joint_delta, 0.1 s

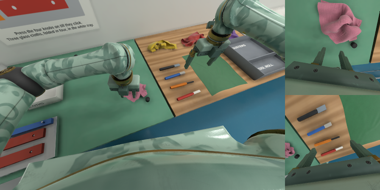R joints 80 66 -64 112 128 -124 87, 457 -340 941, 0 0 -100, 0 -100 0, 110. L joints 82 17 -81 116 120 -126 129, 375 19 890, -1 0 -100, -20 -98 0, 44. Torso joints 267. Base. Head -10 62. Camera 159 -11 1282, 46 -8 -88, -17 -99 0

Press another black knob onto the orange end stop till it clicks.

R501500500500501500500500 L495419496432484500490500 B500500500
